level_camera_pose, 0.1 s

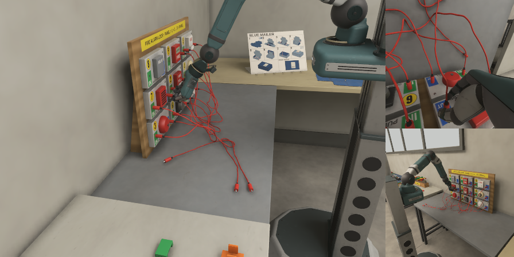R -93 439 1201, -67 45 59, -16 69 -71, 11, tips 15 28 125, 15 66 126, 7 43 74. Base. Camera 1442, -2 45 89, 100 4 0
R477610550433545559484569429011t500500500i500500500m500500500 B500500500

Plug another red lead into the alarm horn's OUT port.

R477611550433545559484569429004t500506500i500495500m499500499
